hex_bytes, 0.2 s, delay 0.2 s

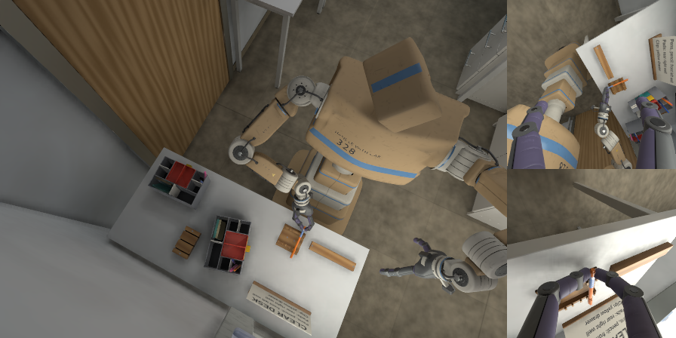R 217 1293 149, 15 78 -61, 79 -47 -40, 1, tips 0 -8 145, 0 10 146. L 446 932 22, -20 96 21, -79 -3 -61, 126, tips 0 75 146, 0 -74 147. Base. Camera 1316, 0 95 30, 100 0 0

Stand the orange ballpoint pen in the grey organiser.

7148366CE800800800FFF800800800800800800800800800800800800000800800800800800800800800800
